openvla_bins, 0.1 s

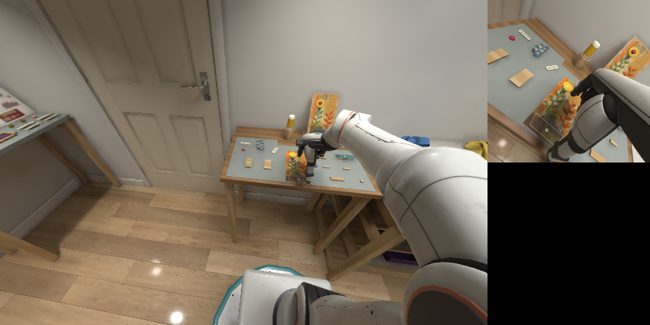R 255 11 691, 1 73 68, 3 -68 73, 91, tips 21 -10 176, 21 143 178, 8 62 106, -14 57 94, -30 55 85. Base. Camera 536, 0 -73 -69

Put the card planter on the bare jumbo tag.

135 126 130 129 129 129 136 128 130 128 128 126 128 128 128 128 128 128 128 128 128 128 128 128 128
